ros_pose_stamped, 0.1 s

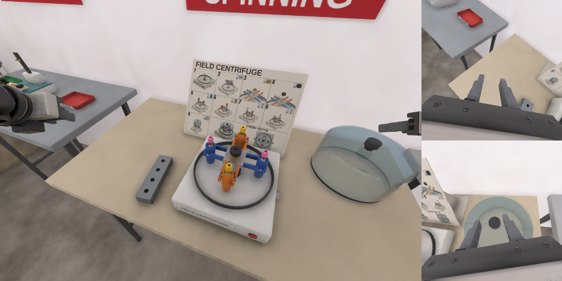R 440 -478 221, 70 -5 -71, -7 -100 0, 48. L 482 372 237, 69 14 -71, 21 -98 0, 34. Base. Head -1 44. Camera 123 -2 491, 72 -2 -69, -2 -100 0
right_pose: {position: {x: 0.4395, y: -0.4784, z: 0.2208}, orientation: {x: 0.923, y: -0.035, z: 0.382, w: 0.012}}
right_gripper: {position: 0.0478}
left_pose: {position: {x: 0.4820, y: 0.3724, z: 0.2367}, orientation: {x: -0.919, y: -0.096, z: -0.380, w: 0.039}}
left_gripper: {position: 0.0337}
base: {forward: 0.0000, left: 0.0000, turn_left: 0.000}
head: {pan: -0.024, tilt: 0.760}

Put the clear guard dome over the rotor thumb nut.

right_pose: {position: {x: 0.4385, y: -0.4782, z: 0.2070}, orientation: {x: 0.923, y: -0.035, z: 0.382, w: 0.013}}
left_pose: {position: {x: 0.4820, y: 0.3725, z: 0.2368}, orientation: {x: -0.919, y: -0.096, z: -0.380, w: 0.039}}
base: {forward: -0.0002, left: 0.0000, turn_left: 0.000}
head: {pan: -0.022, tilt: 0.758}
